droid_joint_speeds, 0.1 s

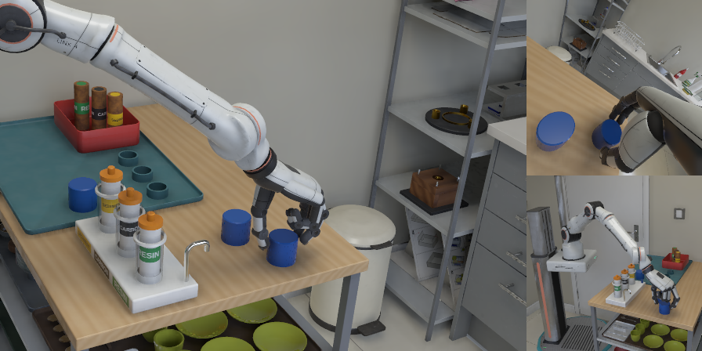R joints 38 52 72 24 27 -52, 722 -428 56, 1 0 -100, 95 -31 1, 63, tips 21 25 176, 34 110 178, 9 110 177, -14 57 93, -30 55 85. Torso joints 556. Base. Camera -385 -1318 915, 67 58 -46, 68 -73 8

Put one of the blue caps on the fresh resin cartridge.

[0.00, 0.00, 0.00, 0.00, 0.00, 0.00, 0.58, 0.002, 0.065, -0.002, 0.000, -0.056, 0.000, 0.000, -0.047, 0.000, 0.000, 0.000, 0.000, 0.000, 0.000, 0.000, 0.000, 0.000, 0.000, 0.00]
